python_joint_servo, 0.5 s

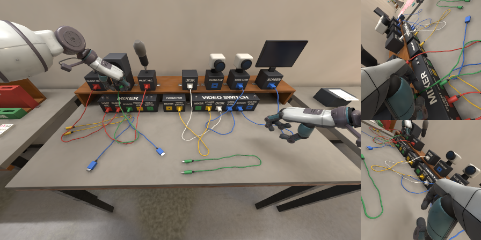R joints 98 98 -73 128 98 -36 -16, 563 -397 83, 13 8 -99, 76 63 15, 12, tips 24 36 133, 26 81 135, 9 54 93. L joints 134 59 -100 89 113 -61 -63, 816 333 135, 24 17 -96, -14 98 14, 8, tips 23 -38 133, 26 -79 135, 9 -54 92. Torso joints 325. Base. Head 0 45. Camera 248 0 477, 71 0 -71, 0 -100 0
right.servo_j([1.719, 1.716, -1.273, 2.225, 1.709, -0.637, -0.280])
right.gripper.move(0.012)
right.move_thumb(0.024, 0.036, 0.133)
right.move_index(0.026, 0.081, 0.135)
right.move_middle(0.009, 0.054, 0.093)
left.servo_j([2.347, 1.023, -1.748, 1.557, 1.965, -1.066, -1.095])
left.gripper.move(0.008)
left.move_thumb(0.023, -0.038, 0.133)
left.move_index(0.026, -0.079, 0.135)
left.move_middle(0.009, -0.054, 0.092)
torso.move(0.325)
base.move(0.000, 0.000, 0.000)
head.move(0.000, 0.785)

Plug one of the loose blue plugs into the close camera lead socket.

right.servo_j([1.749, 1.426, -1.167, 2.372, 1.072, -1.066, 0.663])
right.move_thumb(0.024, 0.035, 0.133)
left.servo_j([2.372, 1.226, -1.710, 1.708, 2.062, -1.072, -1.038])
left.gripper.move(0.009)
left.move_thumb(0.025, -0.037, 0.133)
left.move_index(0.026, -0.080, 0.135)
torso.move(0.328)
base.move(0.000, 0.000, -0.001)
